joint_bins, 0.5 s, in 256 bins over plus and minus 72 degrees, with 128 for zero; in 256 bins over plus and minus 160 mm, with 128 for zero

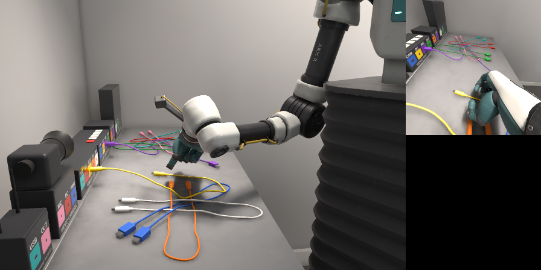R joints 0 12 94 -32 -105 142, 333 -445 818, 31 -35 -88, -76 -65 -1, 11, tips 17 29 107, 17 66 108, 7 44 74, -10 40 66, -21 39 59. Torso joints 384. Base. Camera 764 272 1132, -58 -77 -26, -80 60 0

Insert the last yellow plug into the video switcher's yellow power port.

130 130 123 131 131 130 36 128 126 128 128 129 128 128 128 128 128 128 128 128 128 128 128 128 128 128
